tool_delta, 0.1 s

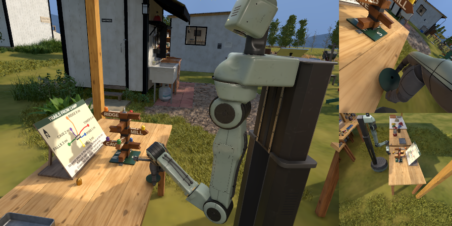R -42 707 971, 1 100 1, 12 -1 99, 47, tips 19 10 149, 19 99 150, 8 53 77, -14 51 68. Base. Camera 740, 2 33 94, 100 -5 0

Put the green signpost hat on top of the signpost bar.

R500500488500500500485t501509500i501491499m500500500r500500500 B500500500
